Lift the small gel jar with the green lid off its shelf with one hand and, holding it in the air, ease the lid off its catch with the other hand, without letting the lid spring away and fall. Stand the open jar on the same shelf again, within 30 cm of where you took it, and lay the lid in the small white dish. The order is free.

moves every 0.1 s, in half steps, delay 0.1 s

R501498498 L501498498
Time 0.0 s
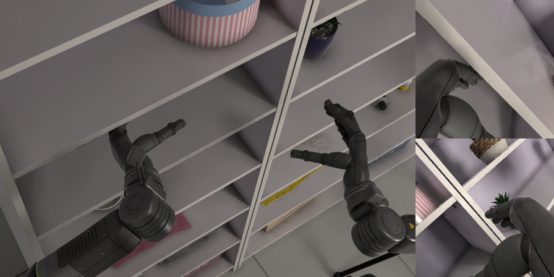C559 R566771417421514560557481580096t515488623i521606624m504606625r487607622l472604602e657809374 L490766419547519586587475458096t515512623i521394624m504394625r487393622l472396602e435793332

hold
Ri501500500r500489501l500498501
Ri502500500m501500500r500458494l502476507 L504498499
Ri502500500m502500500r502437467l506446496
R504498499m502500500r503451448l507440468
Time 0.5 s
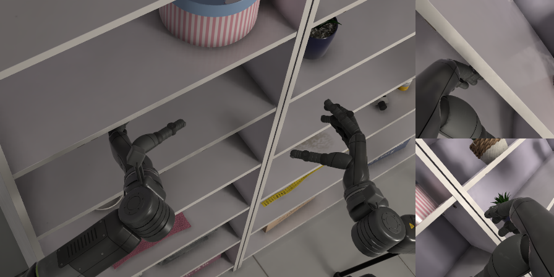C559 R566771417421514560557481580096t515488623i523605624m505606625r487575619l473588608e657808374 L490767419547519586587475458096t515512623i521394624m504394625r487393622l472396602e435793333

Rl505463455
Rl501490466
Rl500500486
Rr500500498l500502495
Rr500501496l500501497
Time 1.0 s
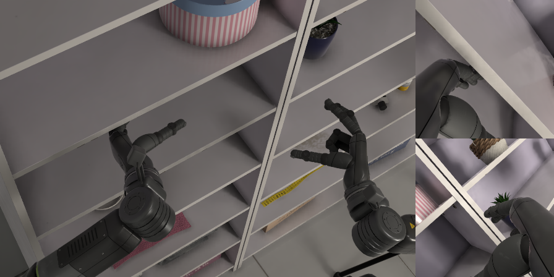C559 R566771417421514560557481580096t515488623i523606624m506606625r490540570l478538562e657809374 L491767419547519586587475458096t515512623i521394624m504394625r487393622l472396602e435793332

Li501500500r500511501l500502501
Rr500500498 Li502500500m501500500r500542494l502524507
Rr500500499 Li502500500m502500500r502563467l506554496
Lr503549448l507560468
Ll505537455
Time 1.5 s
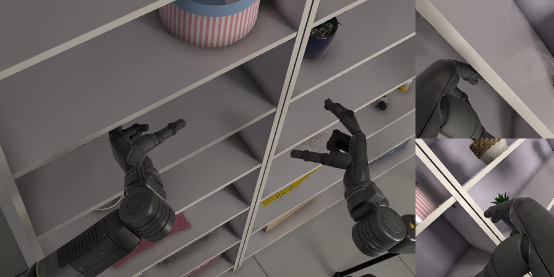C559 R566771417421514560557481580096t515488623i523606624m506606625r490540566l478539560e657809374 L491767419547519586587475458096t515512623i523395624m505394625r489451601l476439605e435793332

Ll501510466
Ll500500486
Ri500498501 Li500502501r500500495l500499494
R502502500t500505501i500492501m500495500 L510502498500504500500t500495501i500507501m500505500
R502506500500498498500 L524510496498508500500
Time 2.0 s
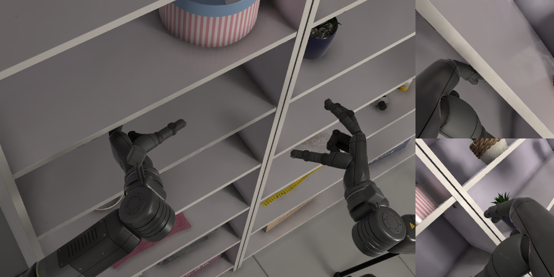C559 R566771417421514560557481580096t515488623i523604625m506606625r490540566l478539560e657809374 L491767419547519586587475458096t515512623i523396625m506394625r490460568l479462561e435793332

R500516502497496495500t500504501m500495500 L542526494494516501500t500496501m500505500
R501522504494494493500t500505501i501498500m500495500 L559538490490524502500t500496501m500501500
R501534506494492491500t500505500m500495500 L570548485488534501500t500489502i500504501m500504500r500499498l500500499
R502544510493490489500t500512502i500494501m500495500r500500499l501500499 L572554482486538501500t500498500i501500500m500502500r500499500l501500500
R500554510492486485500t500501500i499500500m500498500r500500499e524522488 L568556483484540502500t500494501i500503501m500504501r500500499l500500499
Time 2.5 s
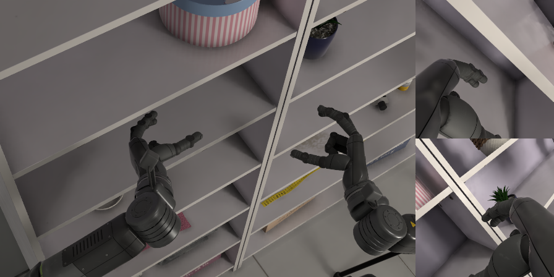C559 R566776418420520556553481583084t515497625i524596626m506597625r490540566l478539560e659811373 L502775417561524575579472445084t515501625i523404626m506401625r490460565l478461559e435794334

R499560513492484483500i500501500r499500500e525520486 L562554483484540502500t500504499i500498500m501500500r500500501l500500501
R501564512492484483500m500501500r500500501 L555554482484540502500
R499566513492484483500 L551556481484540504500i500498499
R497568513492484485500 L549558482484540504500
R495566514494484485500 L545560483484540504500l500500499
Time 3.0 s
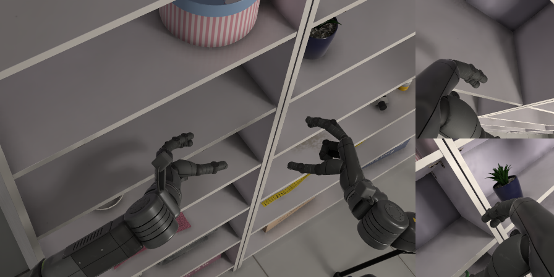C559 R565792421417534544539480590084t515497625i524596626m506596625r490540566l479539559e664817370 L517789412581534548558465427087t515504625i523402626m507402625r490460566l479461560e434804339

R497564511496486484500e516520490 L543566483484542504500
R498558511499488486500e514514490 L542572488487542505500
R498548507497490488500 L543582491492542508500
R498538507498492492500 L542592496496540509500
R497528505499492494500 L538604503502536510500e515584519
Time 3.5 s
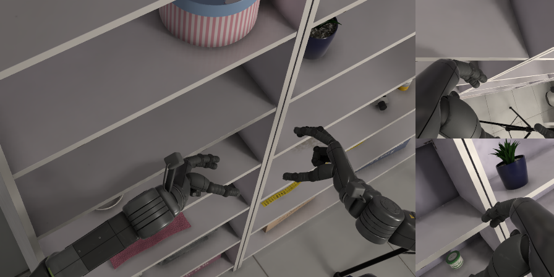C559 R564806423417544534528479594084t515497625i524596626m506596625r490540566l479539559e668822368 L527807408590541515533459415088t515504624i524402625m507402625r490460566l478461559e434817345

R499520502501494496500 L532612513509530510500e517592510
R500510500 L524616523517522512500
R501504498500500498500 L518614531524516513500
L507612537528508514500
L497608546530502515500
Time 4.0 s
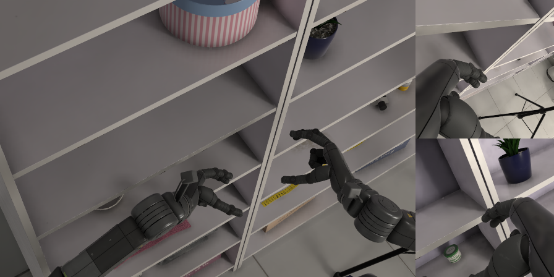C559 R563810424417547531524479595084t515497625i524596626m506596625r490540566l479539559e668824367 L533834413588548501517471406088t515504624i523402625m507401625r490460566l478461559e439838347

L484604553532494515500
L474598560534490514500
L460586563532484515500
L447576569530482515500
L433564572528478514500
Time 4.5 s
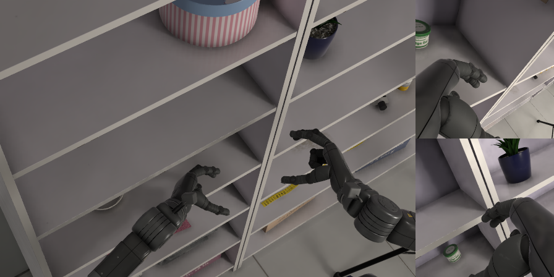C559 R563810424417547531524479595084t515497625i524596626m506596625r490540566l479539559e668823367 L527857427581556520525498403088t515504624i523402625m507401625r490460566l478461559e444856339

L423552570525476510500
L414540570521474509500
L410528569516472508500
L406518570512472507500
L404512571508470506500
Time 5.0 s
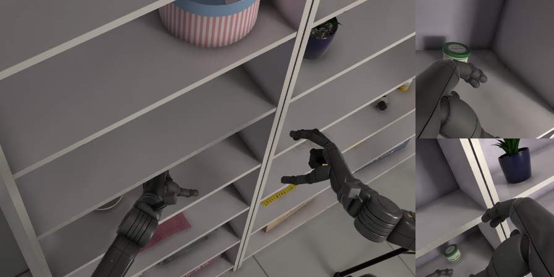C559 R563810424417547531524479595084t515497625i524596626m506596625r490540566l479539559e668823367 L507869445569557544542518411088t515504624i523402625m507401625r490460566l478461559e448864333

L404508569505470503500
L404504571502470501500
L408502572495468497500
L414502577490468494500
L433504572485470487500
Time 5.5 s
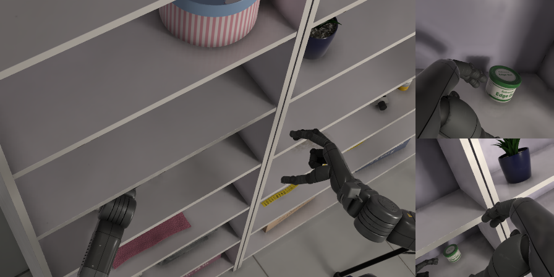C559 R563810424417547531524479595084t515497625i524596626m506596625r490540566l479539559e668823367 L484871463556557559562519424088t515504624i523402625m507401625r490460566l478461559e452867339

L461506561482476484500
L489506540482482484500
L506506523486490487500
L509502510492496492500
hold
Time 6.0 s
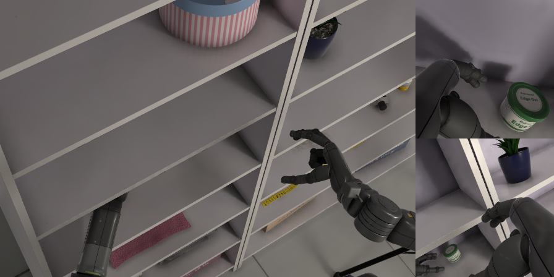C559 R563810424417547531524479595084t515497625i524596626m506596625r490540566l479539559e668823367 L477873474554559560574502432088t515504624i523402625m507401625r490460566l478461559e457867352

hold
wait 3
R503496495 L503496495
L503494495
R503494495
hold
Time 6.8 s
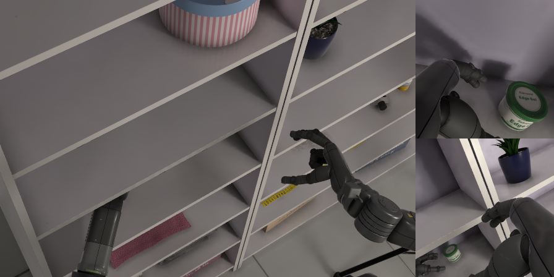C559 R563810424417547531524479595084t515497625i524596626m506596625r490540566l479539559e668823367 L478873474555559560574500433088t515504624i523402625m507401625r490460566l478461559e458867353

hold
hold
L508500506i500501500
L516504517500498500500t500493501i500504501m500504500r500500499
L528512532t500498500i500502500m500502500r499500500
L537514540t500491501i500505501m500504500r500500499e543516541
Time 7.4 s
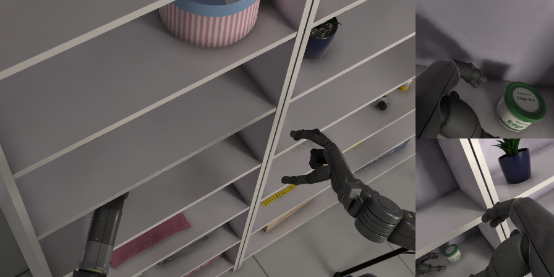C559 R563810424417547531524479595084t515497625i524596626m506596625r490540566l479539559e668823367 L479874476554559560574500433086t515503625i523403625m507402625r490460566l478461559e459867355

L537514540t500501499i500501500r500500501e543512541
L533510535t500498499i500504500m500505500e538510536
L528508528t500499499i500502499m500505500e530504530
L524506521t500496500i500503500m500505500e525504525
L515502513t500494500i500504500m500505500
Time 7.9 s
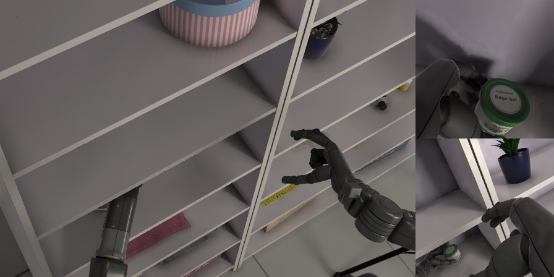C559 R563810424417547531524479595084t515497625i524596626m506596625r490540566l479539559e668823367 L486877485554559560574500433074t515498624i523409626m507409625r490460566l478461559e467870363

Li500505500m500505500
Lt500495500m500505500
Lt500495500i500504500m500505500
Lt500495500i500505500m500505500
Lt500501500m500501500
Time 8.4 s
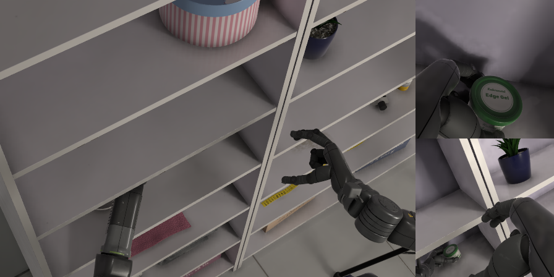C559 R563810424417547531524479595084t515497625i524596626m506596625r490540566l479539559e668823367 L488878487554559560574500433061t515491624i523414625m507416625r490460566l478461559e469870365

Lt500501500i500505500
Lt500494500i500502500m500503500r500500499
Lt502471496i499512499m499513497r500500497l501499499
Lt504452486i499521496m499522493l501499497
Lt505446480i498527494m499527491r500500497
R501502498500500498500t500501500m500499500 L504490493500502502500r500500497l501500498
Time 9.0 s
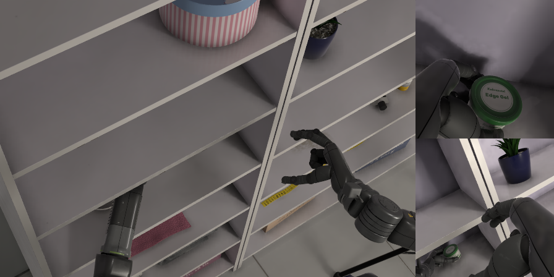C559 R563810424417547531524479595084t515497625i524596626m506596625r490540566l479539559e668823367 L488878487554559560574500433055t515488624i523419625m506418625r490460564l479460558e469870365

R500508498499498496500t500510501i500496500m500494500r500500498l500500499 L513480486501506504500t505446479i498529493m499529490r500500497l500500498
R496518501496496491500t500502500i499500500m500498500r500500499l500500501 L528470471503512505500r500500497l500500498
R492528502493494487500t500511501i500495501m500494500r500500498l500500499 L545466450504516509500r500500497l500500498
R488540503489494482500t500495499i500501500m500503500r500500501l500500501 L563470429503520512500
R486550503487492479500 L576476415503522514500i497529493r500499497l500499498e479508458
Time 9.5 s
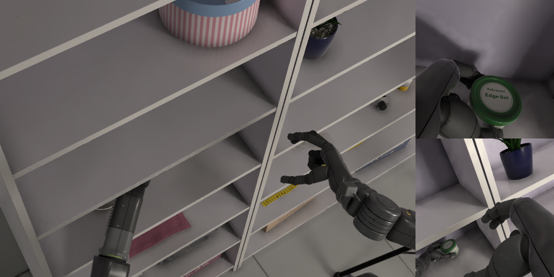C559 R563813424419552528521480596075t515503625i523594626m506592625r490540565l479539559e668823368 L492874482556560558570503429054t514488625i524419625m506418625r490460560l479460554e466870362

R485558506486492475500t500493499i500503499 L581486410501522512500e483510457
R483560508485490473500 L585494409499522513500e487510462
R483560508485490473500 L585496411497522511500r499499499l500499498e488506470
R484560510485490473500 L585496411494522510500e490506478
R483560508485490473500 L585494411492522510500e495504487
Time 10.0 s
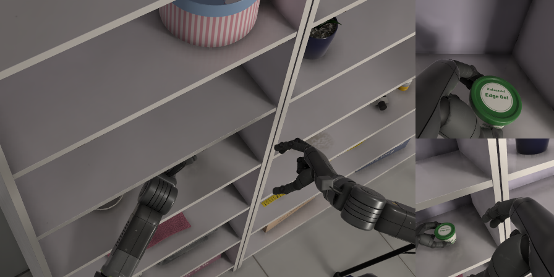C559 R559828426430569516511488599082t515498625i524595625m506596625r490540566l479539560e663819371 L511872462558566548556510418054t514488625i523419625m506418625r490459557l478459552e462872353

R483562508485490471500 L587492411490522509500t507446479r500498499
R482560509485490473500e460484520 L586486415490522509500
R482560509486490475500 L588482415487522507500
R483556508486490477500 L583478420487520507500
R487548505488492478500 L579474427487520505500
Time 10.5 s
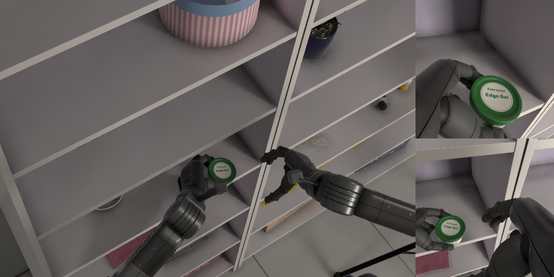C559 R555843428446584501501499600082t515498625i524595625m506596625r490540566l479539560e655816375 L531871441560573533541507409054t515488625i523419625m506419625r490457556l478458551e462872352

R491536504492494483500 L564476441489518505500
R494524501495496489500 L547480458491514504500e523502527
R498514500496498493500 L529486474e519502518
L515490486496504501500e510502508
Le500500502
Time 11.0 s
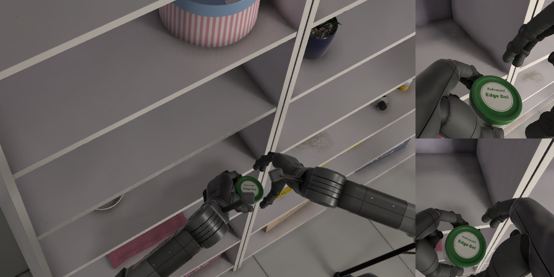C559 R553852429457590493496506600082t515498625i524595625m506596625r490540566l479539560e648816377 L544867429560577519530501405054t516488625i523419625m506419625r490457556l478458551e467873358

Lt504446478m500528491
hold
R500498498
R494502499499498502500
R488510501499498504500
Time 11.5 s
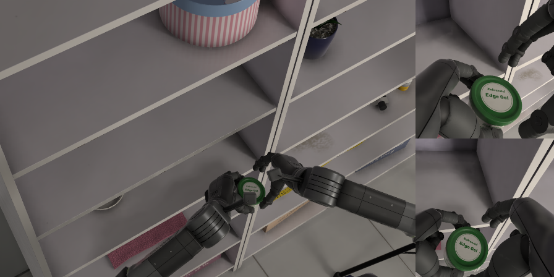C559 R553852429458590492496507600082t515498625i524595625m506596625r490540566l479539560e648816378 L545866428560578518529500404054t514488624i523419625m507418625r490457556l478458551e467872359

R484518502497498505500
R484524502t500502500i500497500m500497500
R487522499499500502500t500504500i500495500m500495500
R493520498t500504500i500495500m500495500
R497512497t500504500i500495500m500495500
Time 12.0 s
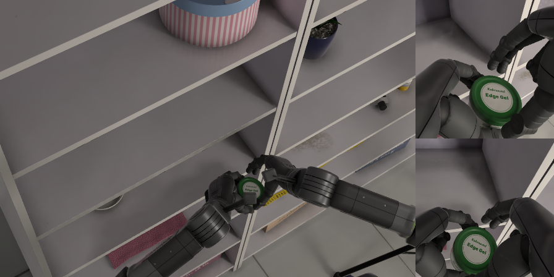C559 R549857429456589490495508600077t515500625i524593625m506593625r490540566l479539560e645820378 L545866428560578518529500404054t514488624i523419625m507418625r490457556l478458551e467872359

Rt500504500i500495500m500495500
Rt500504500i500495500m500495500
Rt500499500i500495500m500495500 Lt507446479
Rt500499500i500499500m501500500
Rt501521499i499491500m500491499r500500498l500500499
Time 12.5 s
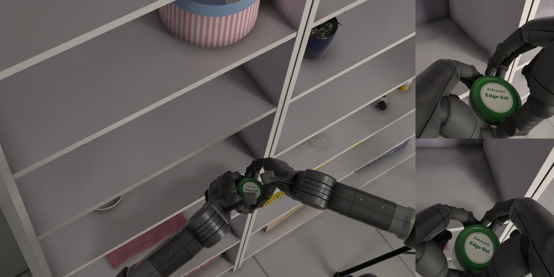C559 R549859429456589490495508600068t515503624i524586625m506586625r490540566l479539560e645821378 L545866428560578518529500404054t514488624i523419625m507418625r490457556l478458551e467872359

Rt503544492i499481498m500482496r500500497l501500497
Rt505557483i498472495m499474492
Rm499474492r500500497l501501497
Rt506556482i497469494m499471492r500500497
Rr500500497l500500498
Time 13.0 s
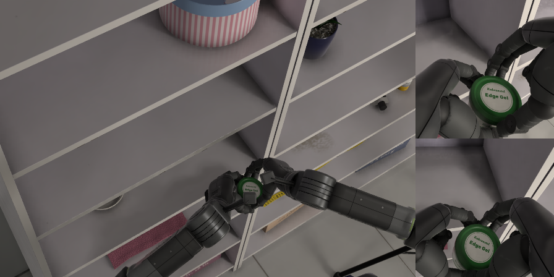C559 R549859429456589490495508600063t514507625i524585625m505585625r490540562l479540556e645821378 L545866428560578518529500404054t514488624i523419625m507418625r490457556l478458550e467872359

R504494499r500500497l500500498
R504488499 L500498498
R506482499t507556481r500501497l500501498 L500500498
R506478501 L499504496t508446478
R508474500 L499506496500498500500
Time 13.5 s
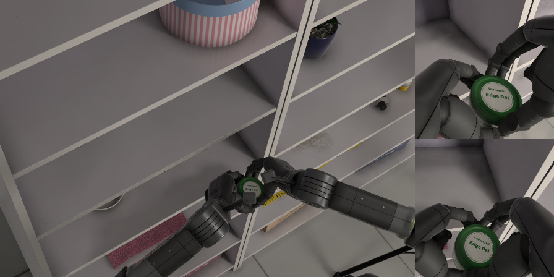C559 R549858429456589490495509599063t514507625i524585625m505585625r491541558l479540553e645820378 L545866428561577518529500404054t515488625i524419625m507419625r490457556l478458551e467872359

R509470502r499501499l500501498 L497510497
R508478498e506482499
R506484499 L500500498
R504488499r500501499
R504492499 Lt504446478
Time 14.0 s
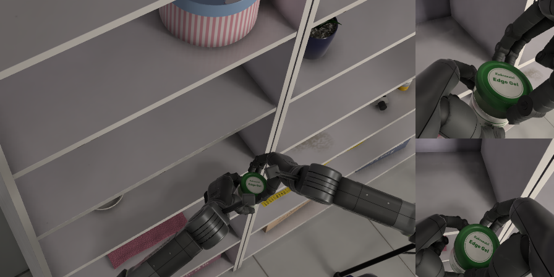C559 R550853430455589490495508600063t516507625i524586625m505584625r490542557l478542551e646817378 L544868428561577518529500404054t517488625i523419625m507419625r490457556l478458550e467873357

hold
hold
hold
R499498496497500503500 L497498505502500500500
R499498496492502508500 L491500515501500498500
R497500497487504514500t504555481r500501499 L480502528502498493500
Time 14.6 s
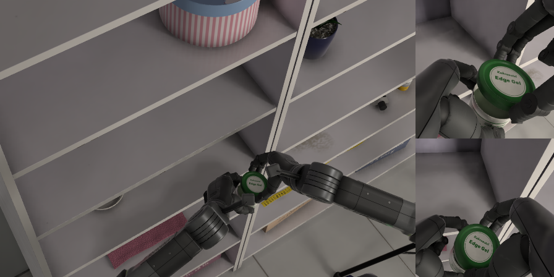C559 R550853430455588489495510599063t516507625i524586625m505584625r490542556l478542551e646817378 L544868429561577519529500404054t517488625i523419625m507419625r490457556l478458550e467873357

R497502497481506517500 L474502537504496491500t503446478
R497502495476506520500 L465502550507496486500
R497504495473506523500 L459502559509496485500
R495504495471508526500 L452506565508494484500
R494506493471508526500 L451508568508494484500
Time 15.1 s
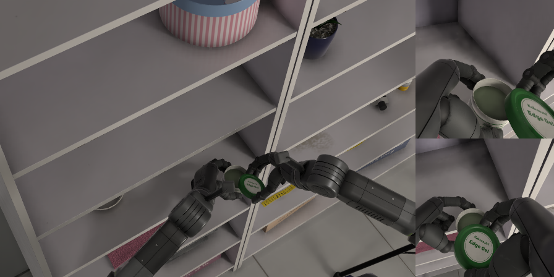C559 R549853429441578477497526596063t516507624i524585625m505584625r490543556l478542551e647822378 L537869440567570523532501405054t515488624i523419625m507419625r490457556l478458550e463872354

R494504493471508526500 L451514568508494484500e498506490
R494504493471508526500t503555482m501472492 L456518562508496484500
R494504493471508526500 L463520550507496486500
R494504493473508523500 L471516540507498488500
R494504491474508521500 L478512526504498493500
